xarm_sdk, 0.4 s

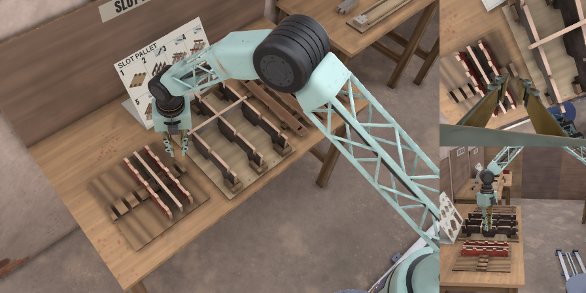R 908 229 951, 0 -1 -100, -55 -84 0, 24. Base. Camera 185 649 2171, 43 -37 -83, -64 -76 1
arm.set_servo_cartesian([908.1, 229.4, 950.7, 179.8, -0.3, -33.4])
arm.set_gripper_position(117)
base.move(0.0, 0.0, 0.0)

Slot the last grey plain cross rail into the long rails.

arm.set_servo_cartesian([891.1, 292.3, 935.9, 180.1, 0.2, -16.2])
base.move(0.0, 0.1, 0.0)
